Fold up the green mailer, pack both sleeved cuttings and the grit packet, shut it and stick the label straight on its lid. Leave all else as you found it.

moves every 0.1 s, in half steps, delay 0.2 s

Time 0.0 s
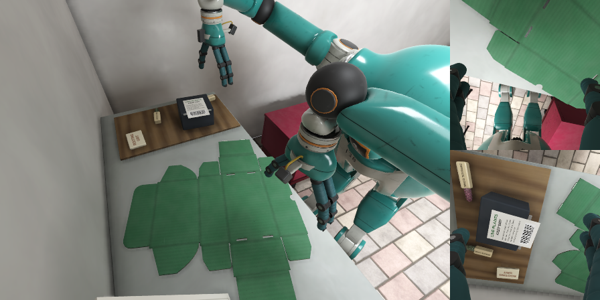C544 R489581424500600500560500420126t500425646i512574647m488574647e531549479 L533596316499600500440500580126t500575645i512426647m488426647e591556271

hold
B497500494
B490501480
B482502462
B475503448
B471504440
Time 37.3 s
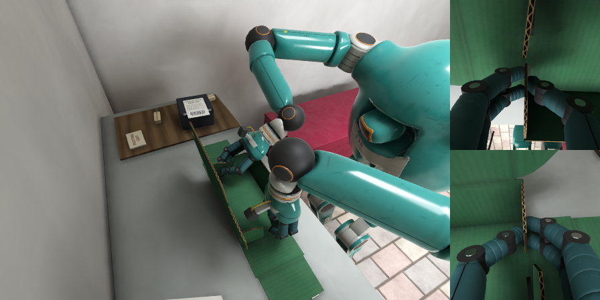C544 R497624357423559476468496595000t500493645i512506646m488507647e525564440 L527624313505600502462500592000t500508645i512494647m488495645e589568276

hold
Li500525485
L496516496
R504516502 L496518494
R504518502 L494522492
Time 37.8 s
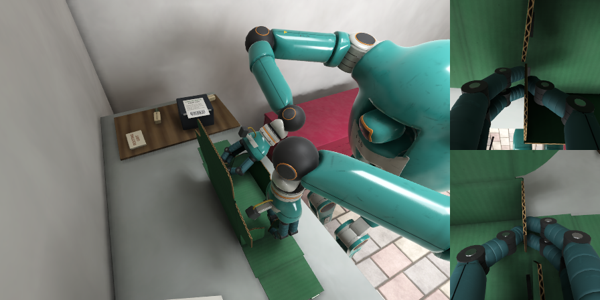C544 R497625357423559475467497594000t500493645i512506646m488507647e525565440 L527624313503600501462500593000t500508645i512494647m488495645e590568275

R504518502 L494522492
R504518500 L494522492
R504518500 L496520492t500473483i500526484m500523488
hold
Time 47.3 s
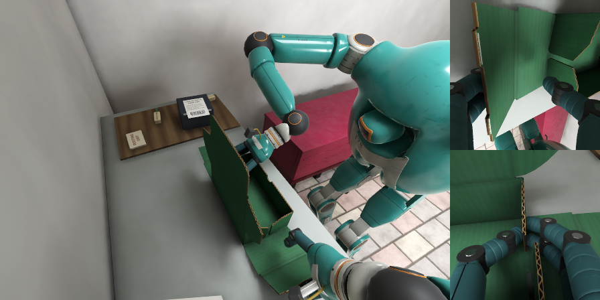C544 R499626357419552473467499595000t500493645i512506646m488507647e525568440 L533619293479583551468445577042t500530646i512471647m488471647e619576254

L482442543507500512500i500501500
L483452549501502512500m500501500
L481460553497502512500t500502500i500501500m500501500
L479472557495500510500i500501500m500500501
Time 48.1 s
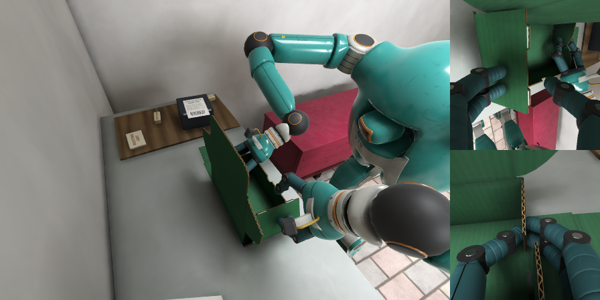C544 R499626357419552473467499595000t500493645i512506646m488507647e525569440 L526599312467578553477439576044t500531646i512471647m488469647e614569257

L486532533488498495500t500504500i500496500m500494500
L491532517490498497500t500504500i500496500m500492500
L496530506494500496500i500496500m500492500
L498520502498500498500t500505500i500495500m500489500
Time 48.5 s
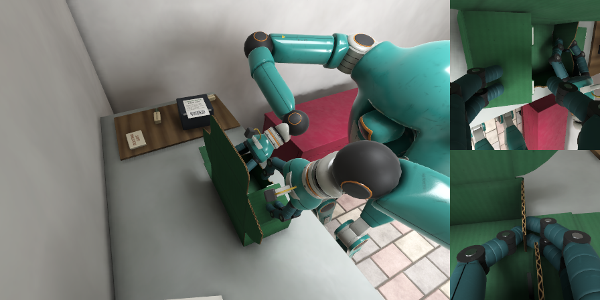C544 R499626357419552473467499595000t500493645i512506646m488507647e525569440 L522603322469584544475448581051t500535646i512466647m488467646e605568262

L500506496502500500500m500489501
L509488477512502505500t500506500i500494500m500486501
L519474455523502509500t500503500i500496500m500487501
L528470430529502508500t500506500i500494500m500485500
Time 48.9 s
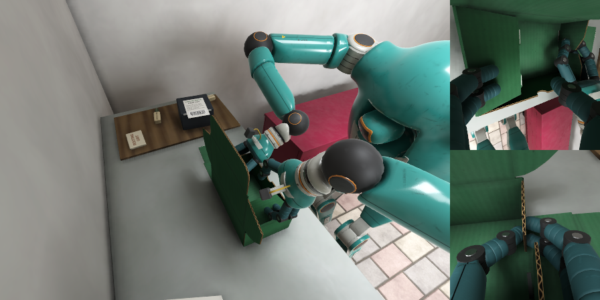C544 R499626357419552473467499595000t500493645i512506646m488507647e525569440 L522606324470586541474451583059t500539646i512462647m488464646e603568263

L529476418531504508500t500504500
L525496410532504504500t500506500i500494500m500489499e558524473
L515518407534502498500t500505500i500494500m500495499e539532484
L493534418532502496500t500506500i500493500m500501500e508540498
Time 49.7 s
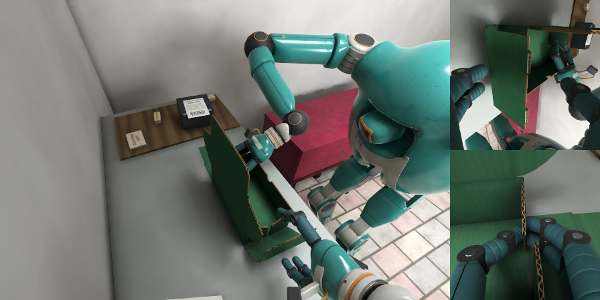C544 R499626357419552473467499595000t500493645i512506646m488507647e525569440 L526606295469560573479420556087t500551646i512449647m488445646e618580255

L468542508504498502500
L482524507
L494510502
hold
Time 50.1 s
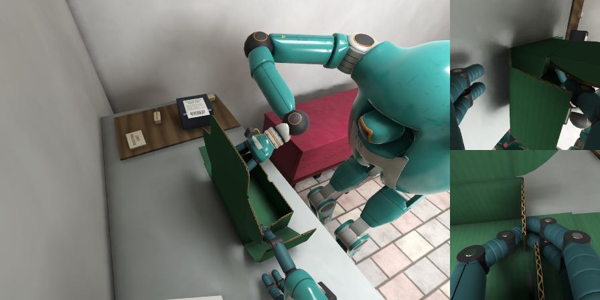C544 R499626357419552473467499595000t500493645i512506646m488507647e525568440 L518616292468553578480415549094t500556646i512446647m488445647e610587260

L500500500500500500500
L498496502
L493476520502500506500
L490456539505500512500
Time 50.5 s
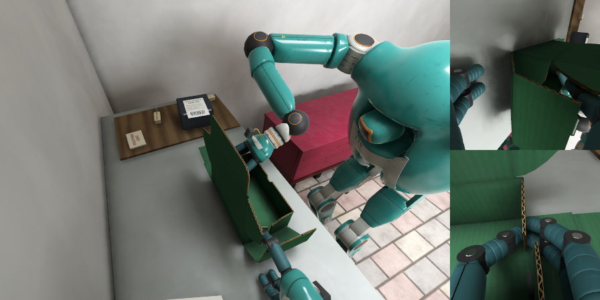C544 R499626357419552473467499595000t500493645i512506646m488507647e525568440 L517617293468553578480415549094t500556646i512445647m488445647e609588260

L494454538507502518500
L500464528508502526500t500499500i500501500m500501500
L503474524508502530500
L503482524506502532500t500496500i500500499m500504500
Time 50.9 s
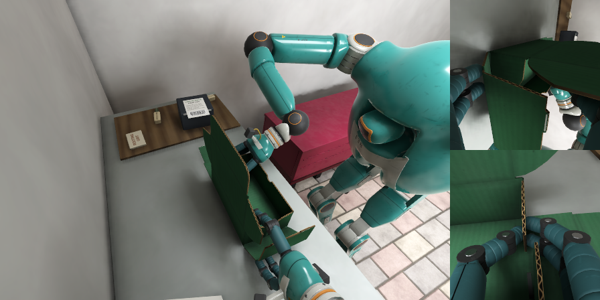C544 R499626357419552473467499595000t500493645i512506646m488507647e525568440 L516610299464548580487413547094t500556646i512445647m488445647e611588259

L500494526502502528500t500495500i500503500m500502500
L500504526495500524500t500493500i500505500m500504500
L499510520493500518500i500505501
L501514512491500513500t500496500i500505501m500503500
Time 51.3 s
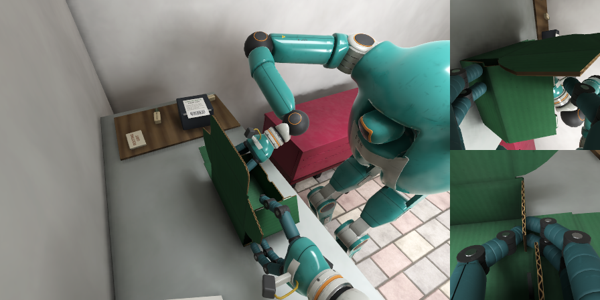C544 R499626357419552473467499595000t500493645i512506646m488507647e525568440 L516605304456537582507410544090t500553646i512444646m488447647e616592257

L502514508488498509500t500496500i500504500m500503500
L502512508484496509500t500495500i500505500m500504500
L502510508480492505500t500494500i500505500m500505500
L500510508478490501500t500494499i500506500m500506500
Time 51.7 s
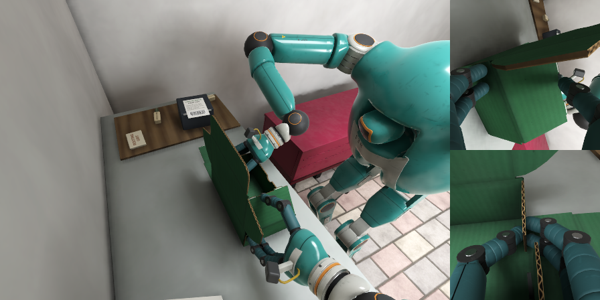C544 R499626357419552473467499595000t500493645i512506646m488507647e525568440 L516608307451538579516415550080t500547646i512450647m488450647e619594257

L498508506476490497500t500495500i500505500
L498508506476488495500t500496500i500506500m500505500
L496508508472486494500t500495500i500506500m500505500e498446494
L496508508469486492500t500495500i500506500m500506500
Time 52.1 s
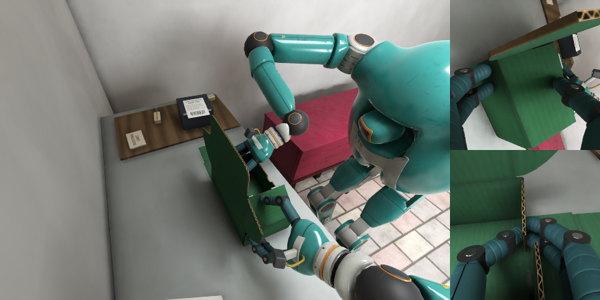C544 R499626357419552473467499595000t500493645i512506646m488507647e525568440 L517610309446549569514425564069t500541645i512455647m488455646e621589254

L494506506473486492500t500495500i500506500m500505500
L494508504479488491500t500495500i500506500m500505500
L494506504483490491500t500495500i500506500m500505500
L494508506482490493500t500494499i500505499m500505499
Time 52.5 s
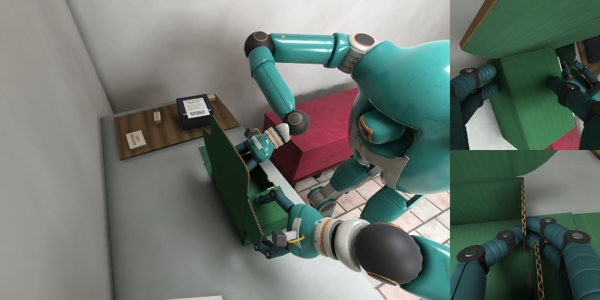C544 R499626357419552473467499595000t500493645i512506646m488507647e525568440 L516612310442564551503439579059t500537645i512460647m488461646e619578254

L494512506475488491500t500494499i500505499m500505499
L496516506471484490500t500494499i500505500m500505500
L494516504469482492500i500504500
L494518502467482492500t500496499i500504500m500504500
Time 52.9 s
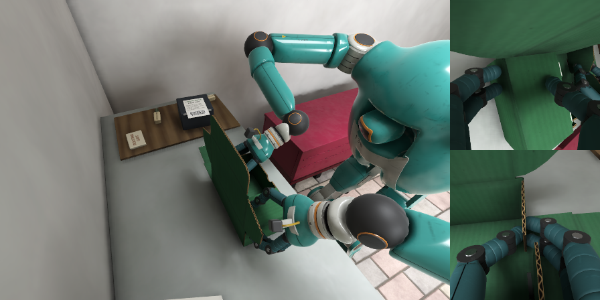C544 R499626357419552473467499595000t500493645i512506646m488507647e525568440 L515613311442573536493452587049t500532645i512466646m488466646e615573256

L494520498470482496500t500495500i500504500m500504500
L494520498472484502500
L498520498474486504500t500496500i500503500m500503500
L498520496474486506500t500496500i500503500m500503500
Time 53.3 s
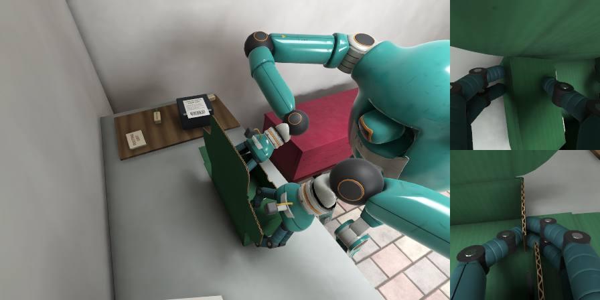C544 R499626357419552473467499595000t500493645i512506646m488507647e525568440 L514617311443581511479473594040t500528644i512470646m488471646e607569260

L500520496476488507500t500496500i500504500m500503500
L500520496479488509500m500503500
L500520494481488511500t500496500i500503500m500503500
L500520496483490513500t500496499i500503499m500504499
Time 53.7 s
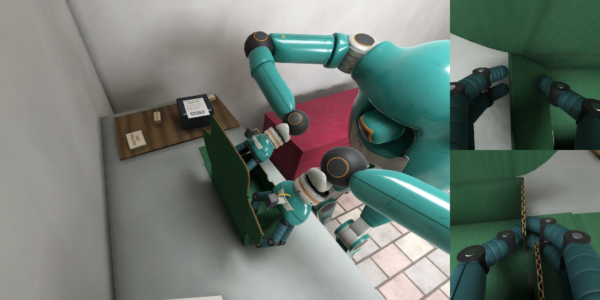C544 R499626357419552473467499595000t500493645i512506646m488507647e525568440 L514621310439579490470489595033t500524644i512474646m488474646e602570264

L502518496487492511500t500495499i500504499m500504499
L502518494490494507500t500494498i500504499m500504499
L503516488494496504500t500494499i500504500m500504500
L505514486496498502500t500493499i500504500m500504500
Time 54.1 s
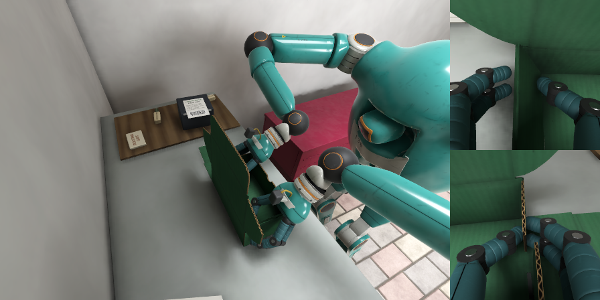C544 R499626357419552473467499595000t500493645i512506646m488507647e525568440 L514623309434572477464497593028t500522644i512477646m488477646e599573266

L503512488t500492498i500504499
L501512490t500490497i500505499m500504499
Lt500489497i500505499m500505499
L502508492i500504499m500505499
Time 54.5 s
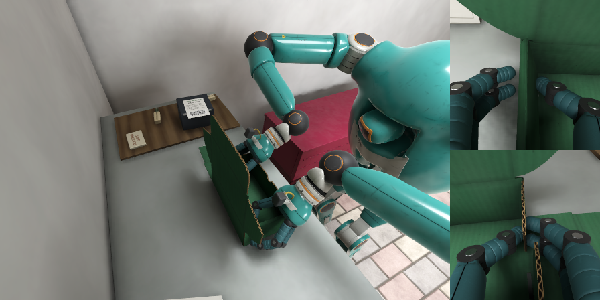C544 R499626357419552473468499595000t500493645i512506646m488507647e525568440 L514625308432568473463499593021t500520644i512482645m488482645e600575266

Lt500489497i500504499m500505499
Lt500489496i500505499m500505499
Lt500488496i500505499m500505499
Lt500487495i500506498m500506498
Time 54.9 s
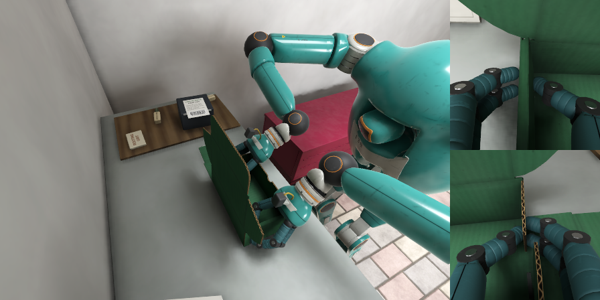C544 R499626357419552473467499595000t500493645i512506646m488507647e525568440 L514625308432568473463499593013t500516644i512486644m488486644e600575266

Lt500486495i500506498m500506498
Lt500485495i500507498m500507498
Lt500485494i500508498m500508497
Lt500484493i500509497m500509497
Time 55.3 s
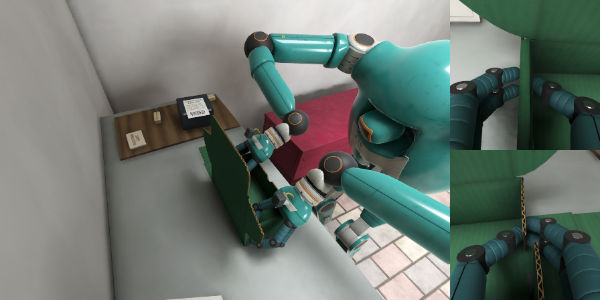C544 R499626357419552473467499595000t500493645i512506646m488507647e525568440 L514626308432568473462500593010t500515644i512487644m488488644e600575266

Lt500483492i500510496m500510496
Lt500482492i500510496m500510496
Lt500481491i500511496m500511496
Lt500481491
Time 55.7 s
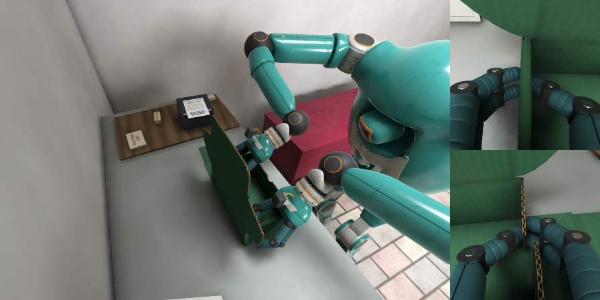C544 R499626357419552473467499595000t500493645i512506646m488507647e525568440 L514626307432568473462500593008t500513644i512489644m488489644e600575266

Lt500481490i500512495m500512495
hold
Lt500479489i500512495m500512495
Lt500478489i500513495m500513495
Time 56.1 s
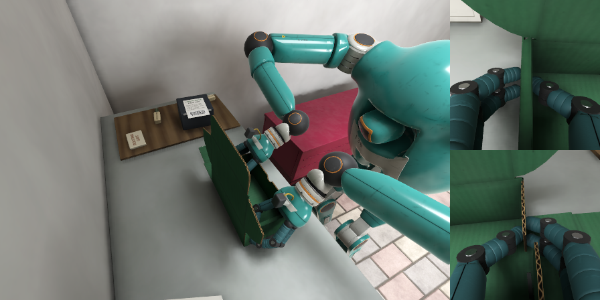C544 R499626357419552473467499595000t500493645i512506646m488507647e525568440 L514626307432568472462500593006t500512644i512489644m488489644e600575266

Lt500478488i500514494m500514494
hold
Lt500477488i500515494m500515494
Lt500476486i500515493m500515493
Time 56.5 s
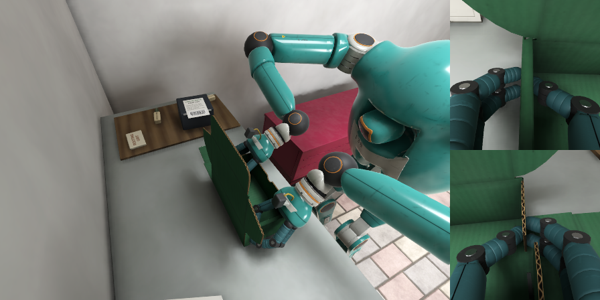C544 R499626357419552473467499595000t500493645i512506646m488507647e525568440 L514626307432568472462500593004t500511643i512490644m488490644e600575266

hold
Lt500475485i500516492m500516492
L498506498498500502500e498496502
L498512500496498506500
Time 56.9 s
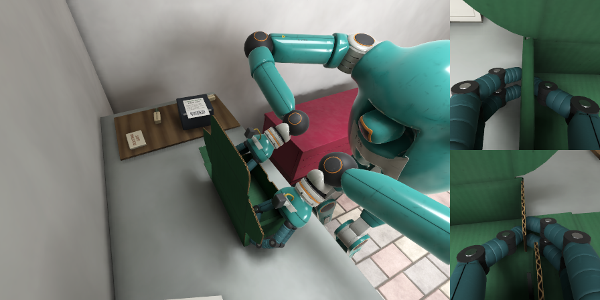C544 R499626357419552473467499595000t500493645i512506646m488507647e525568440 L514626307432568472462500593003t500511643i512490644m488491644e600575266

L498516500496498506500
L498520500498498506500
L498524500
L498528500496500506500
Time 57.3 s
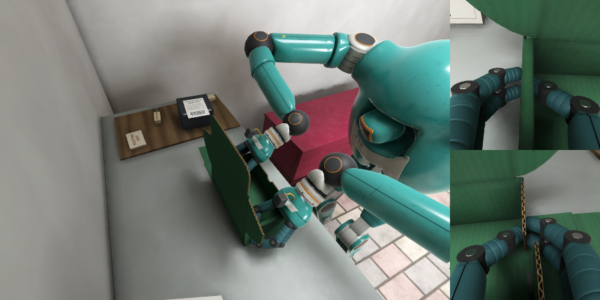C544 R499626357419552473467499595000t500493645i512506646m488507647e525568440 L514626307430566471461501592003t500511643i512490644m488491644e599575266

L498530500
hold
L498530500494498506500
hold
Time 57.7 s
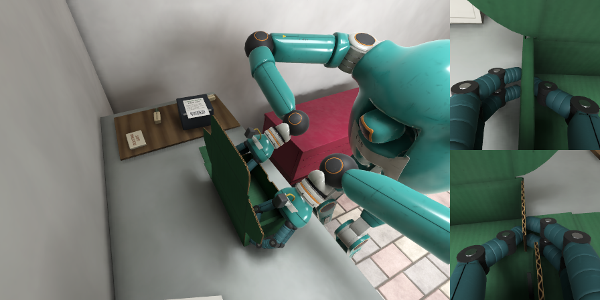C544 R499626357419552473467499595000t500493645i512506646m488507647e525568440 L514626307430566471462500592003t500510643i512490644m488490644e600575266

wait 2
Lt500487494i500509497m500509497
Lt500501500i500501500m500501500
Lt500502500i500499500m500499500
Lt500503500i500497500m500498500
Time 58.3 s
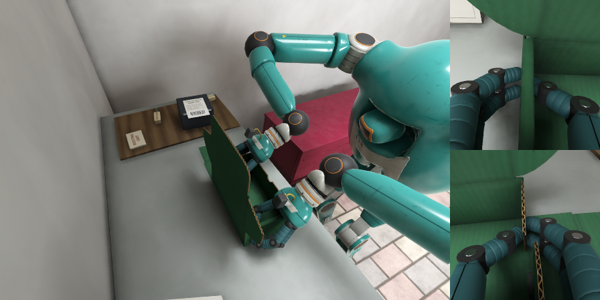C544 R499626357419552473467499595000t500493645i512506646m488507647e525568440 L514626307430566471462500592003t500510643i512490644m488490644e599575266

L498528502t500503500i500497500m500497500
L496528504t500503500i500497500m500497500
L496528504i500497500m500497500
L496530506i500498500
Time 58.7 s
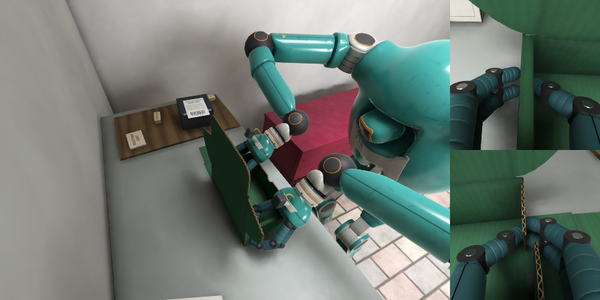C544 R499626357419552473468499595000t500493645i512506646m488507647e525568440 L514627307431566471461500592009t500514643i512487644m488487644e599575266

Lt500502500i500499500
Lt500504501i500497501m500497501
hold
Lt500503501
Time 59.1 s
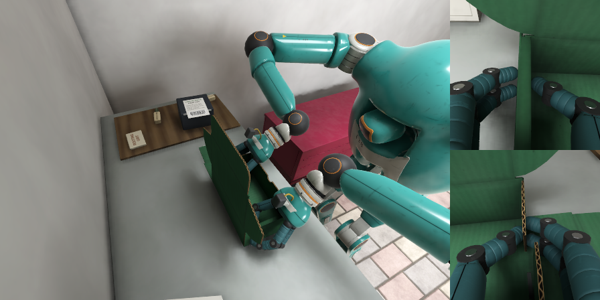C544 R499626357419552473467499595000t500493645i512506646m488507647e525568440 L514627308430566472462499593014t500516644i512484644m488484644e599575266

Lt500503501i500498501m500498501
Li500498501m500498501
L498524502t500502501i500498501m500497501
L502502500496496500500i500498501m500498501
L508474500500498492500
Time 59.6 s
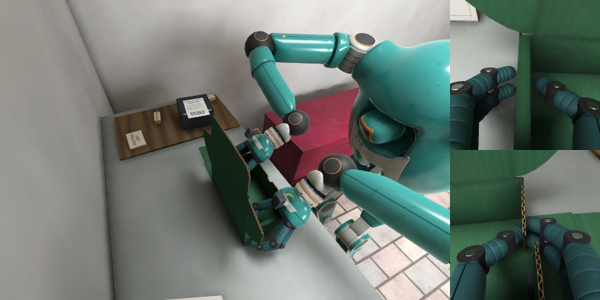C544 R499626357419552473467499595000t500493645i512506646m488507647e525568440 L514627308430566473463499593022t500521645i512481646m488481646e599575266

L518434503503498486500
Rt500522487i500481491m500482490 L531412510511496477500
R500514504t500508496i500493497m500494497 L531420520519484475500
R500510504t500499500i500501500m500501500 L526440527523468475500
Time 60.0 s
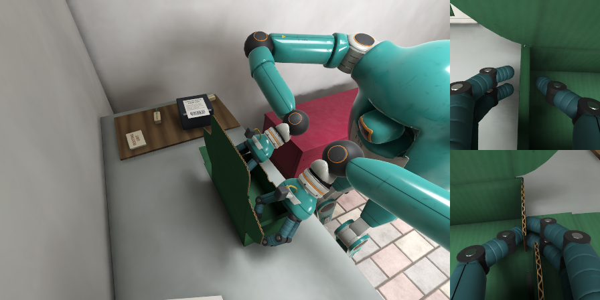C544 R499626357419552473467499595000t500493645i512506646m488507647e525568440 L516620308436572474462500593025t500522646i512480646m488479646e600570266

R500506504t500498500i500502500m500502500 L518462529523456481500e466470534
R500502502t500497500i500503500m500503500 L512478529523450485500
R498500502t500497500i500504500m500504500 L510488527521448489500
R498498502t500488500i500512500m500512500 L508492526521448491500
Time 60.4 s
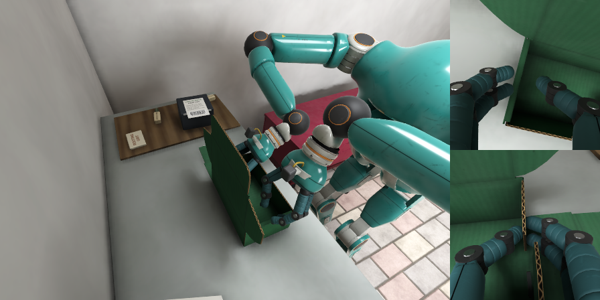C544 R500625358419552473467498594001t500490645i512509647m488509647e525568440 L523607314457587475440493579025t500522646i512480647m488479647e596561270

R498496502t500486500i500510500 L508494526521446491500
R498492500502500500500t500486500m500508500 L508494526521446491500
R498478500505500488500t500490499m500503499 L508494526519448491500
R496464500510498473500t500501500e505450516 L509496523519448491500e487486521
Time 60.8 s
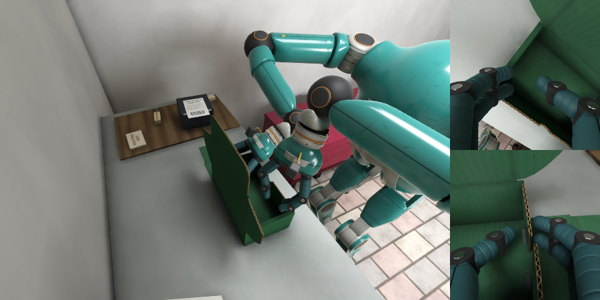C544 R499624358418551474467497594022t500479645i512518647m488518647e525568440 L526605320474594476413488548025t500522646i512480647m488479647e590560277

R498456500510496467500t500504500e509442519 L509498523521448491500e491478517
R500456500510496465500t500506501 L509500521521446491500e493490512
R504458502508496463500 L507506522521446491500
R508458502506494464500 L507512522519448491500
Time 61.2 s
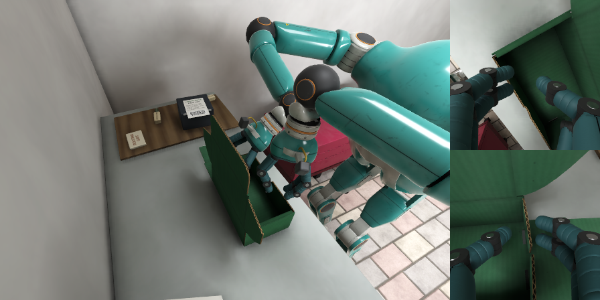C544 R499617358430567476465497594026t500477645i512520647m488520646e526559442 L528604325488598484401490509025t500522646i512480647m488479647e586558281

R509466512502492464500 L507526520520450493500
R505474520498490466500 L507542516518454493500
R500482530494490466500 L505558510512472495500
R498486534492490464500 L502560504504490498500t500496500i500504500m500504500
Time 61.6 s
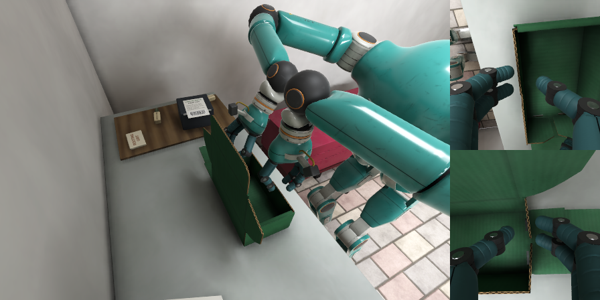C544 R501609360452584475460504592024t500479646i512520647m488520646e528552447 L530608330498600497405497470025t500522646i512480647m488479647e585560283

R496492536490490465500 L500540500t500495500i500505500m500505500
R492498537490492467500 L500514500500500500500t500495500m500505500
R488504537490492467500 Lt500495500i500505500m500505500
R484512531490492467500 Lt500495500i500505500m500505500
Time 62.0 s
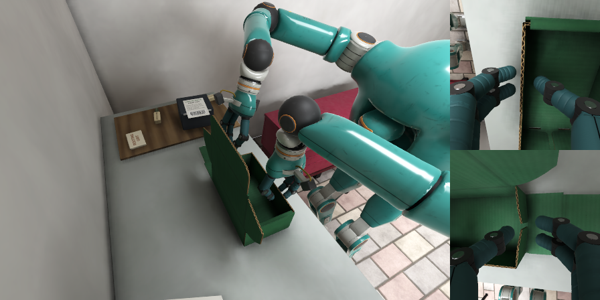C544 R502606366476591467457521588024t500479646i512520647m488520646e530552458 L530617331500600500407500462018t500518646i512483647m488482647e585567281

R476524527492494466500 Lt500495500i500505500m500505500
R471534522492494466500 Lt500495500i500505500m500505500
R471540518490494469500 Lt500495500i500505500m500505500
R473544518492496474500 Lt500495500i500505500m500505500
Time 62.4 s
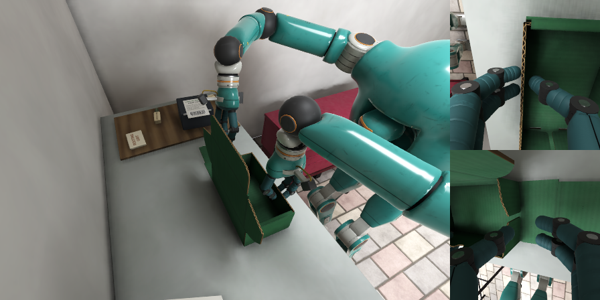C544 R498610373501592460460537584024t500479646i512520647m488520646e531557464 L530617331500600500407500462007t500513646i512488647m488488647e585567281

R479542515495498482500 Lt500495500i500505500m500505500
R487538513497498490500 Lt500499499i500501499m500501499
R493536512 L504502492t500488494i500509496m500509496
R497530510 L507502480t500478486i500518490m500517490
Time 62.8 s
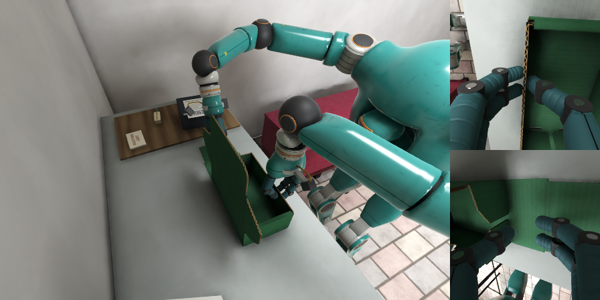C544 R493618376518587455465548580024t500479646i512520647m488520646e529565462 L530617331500600500407500462000t500509646i512491647m488491647e585567281

R498518504 L514500465500498500500t500471481i500523487m500523487
L519500455
R500502500 L523500451
L521500453500498500500
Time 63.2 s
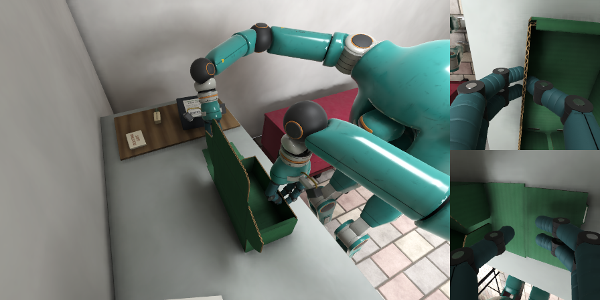C544 R493623378519587455465549580024t500479646i512520647m488520646e529568462 L532617326500600500408500461000t500507644i512493646m488493646e587567278

L516500463
L511500475
L505504488
L502508496
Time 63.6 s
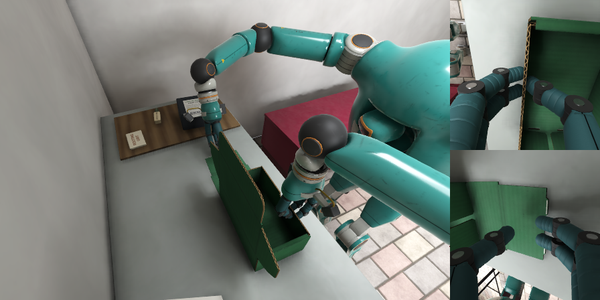C544 R493623378519587455465549580024t500479646i512520647m488520646e529568462 L536617317500600500408500460000t500507644i512493646m488493646e594567271

L500510500
L500512500
hold
L500512500
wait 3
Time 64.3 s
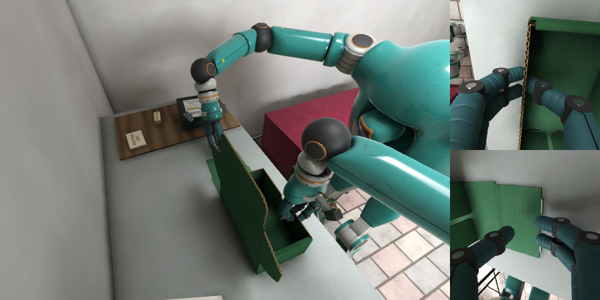C544 R493623378519587455465549580024t500479646i512520647m488520646e529568462 L537618316499600500408499460000t500506644i512493646m488493646e595567270

hold
R498500498
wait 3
R502512504500502500500
R504522508500504500500
R505528510500504500500e505500514
R504526508500504500500
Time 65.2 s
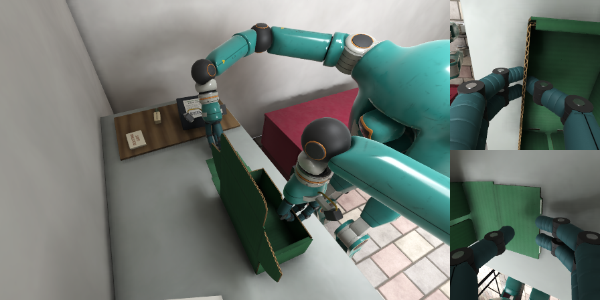C544 R493625378518587455466549580024t500479646i512520647m488520646e529568463 L537618316499600500408499460000t500506644i512493646m488493646e595567270

R504516504
hold
Rm500501501
hold
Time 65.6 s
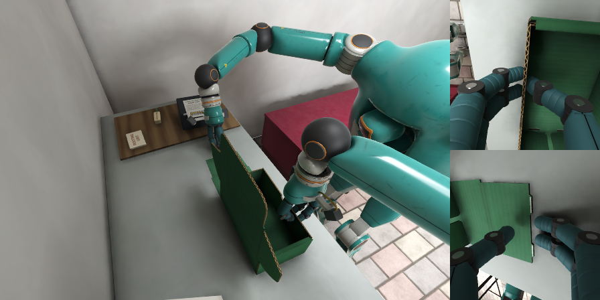C544 R494629380517587455468548581022t500479646i512519646m488519646e530569465 L537618316499600500408499460000t500506644i512493646m488493646e595567270

Rm500502501
R504502494i500502501
R505500486i500503501m500503501
R509500477
R509500475
R505500482m500502501
R503500486
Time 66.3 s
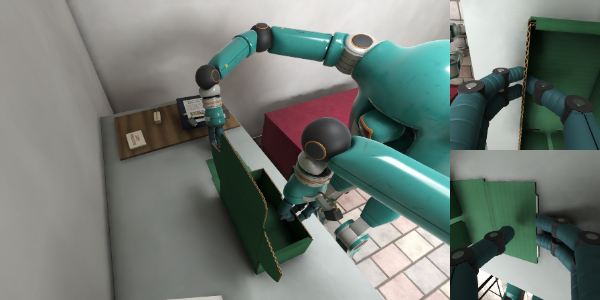C544 R495628378517588455468548581023t500479646i512520647m488520646e529569464 L537618316499600500408499460000t500506644i512493646m488493646e595567270

R503500490
R504496492i500497499m500496500
R504492492i500496499
R504486492i500495499m500493499
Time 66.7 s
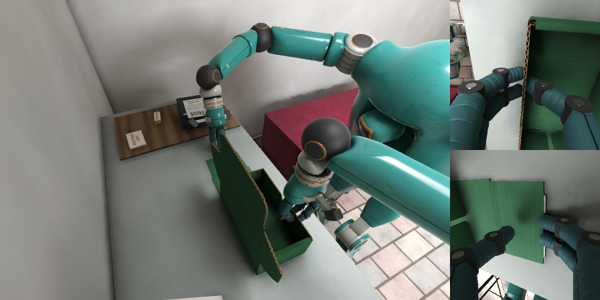C544 R495627376517588455468548582028t500479646i512524648m488525648e529568463 L537618315499600499408499460000t500506644i512493646m488493646e595567270

R503478490496500498500i500493498m500492498
R505472486i500492498m500491498 Lt500474483
R507468482496500498500i500491498m500490498
R509466477i500491498m500489498
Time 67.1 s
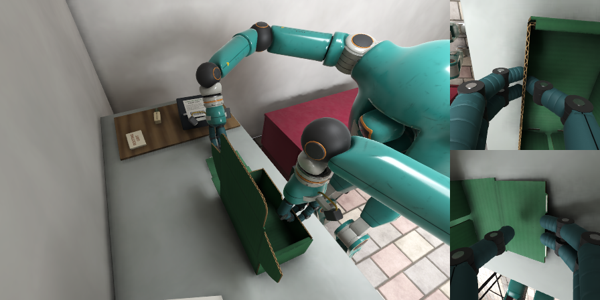C544 R496625375517588455468548582029t500479646i512525648m488526648e529567463 L537618315500600499408499460000t500506644i512493646m488493646e595567270

R510468473i500490498m500488497
R514470467m500487497
R516474463i500499500m500485496
R516482461t500498500i500505501m500487497
